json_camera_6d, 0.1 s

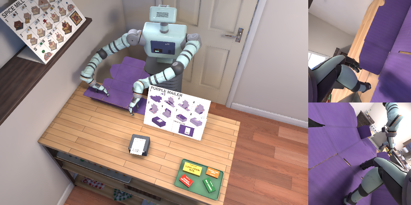R -407 -70 2029, 5 63 78, 92 27 -28, 81, tips 13 -10 102, 17 89 104, 3 90 105. L -140 68 1872, 16 78 60, 61 -56 56, 42, tips 13 -12 105, 18 -66 105, 4 -67 105. Base. Camera 2446, -3 -62 -79
{"right": {"position": [-0.407, -0.070, 2.029], "rotation": [0.382, -0.730, 0.567, 0.923, 0.267, -0.278], "gripper": 0.081, "thumb": [0.013, -0.010, 0.102], "index": [0.017, 0.089, 0.104], "middle": [0.003, 0.090, 0.105]}, "left": {"position": [-0.140, 0.068, 1.872], "rotation": [-0.776, -0.275, 0.568, 0.609, -0.562, 0.560], "gripper": 0.042, "thumb": [0.013, -0.012, 0.105], "index": [0.018, -0.066, 0.105], "middle": [0.004, -0.067, 0.105]}, "base": [0.000, 0.000, 0.000]}

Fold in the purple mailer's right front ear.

{"right": {"position": [-0.408, -0.063, 2.038], "rotation": [0.381, -0.736, 0.560, 0.924, 0.271, -0.271], "gripper": 0.071, "thumb": [0.010, -0.006, 0.103], "index": [0.018, 0.089, 0.104], "middle": [0.003, 0.085, 0.107]}, "left": {"position": [-0.161, 0.067, 1.883], "rotation": [-0.745, -0.350, 0.568, 0.653, -0.556, 0.514], "gripper": 0.042, "thumb": [0.013, -0.012, 0.105], "index": [0.018, -0.067, 0.106], "middle": [0.004, -0.067, 0.105]}, "base": [0.000, 0.000, 0.000]}
